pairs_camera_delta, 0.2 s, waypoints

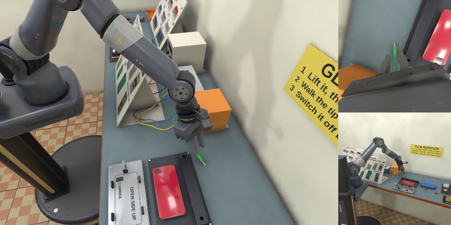R 95 113 630, 27 82 51, -69 53 -50, 24. Base. Camera 602, 0 -68 -74

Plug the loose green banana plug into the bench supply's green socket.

position x=+9 y=+7 z=+1 rotation rx=-0.8 ry=+3.5 rz=+1.5 | base forward=+0 left=+0 turn_left=+0.0
